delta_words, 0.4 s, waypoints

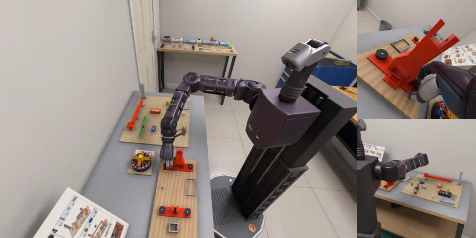R -14 720 476, -1 100 0, -3 0 -100, 28, tips 14 20 105, 20 60 105, 5 61 106, -8 33 56, -17 33 50. Base. Camera 1614, 3 66 75, 100 -4 0

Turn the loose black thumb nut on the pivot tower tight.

R left 32 down 1 near 1 tipaway 0t499500500i500500500m500496499r500500499l500500500 B500500500
